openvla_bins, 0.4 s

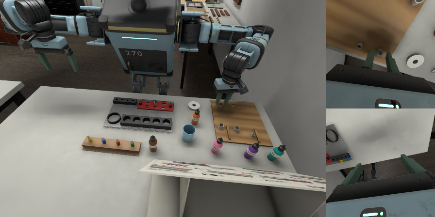R -430 -175 660, -1 70 71, -100 -8 6, 110. L 281 -32 746, -1 71 71, -100 4 -6, 32. Base. Camera 543, 2 -70 -71

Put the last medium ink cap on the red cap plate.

128 128 128 128 128 128 255 128 133 134 128 128 128 73 128 128 128
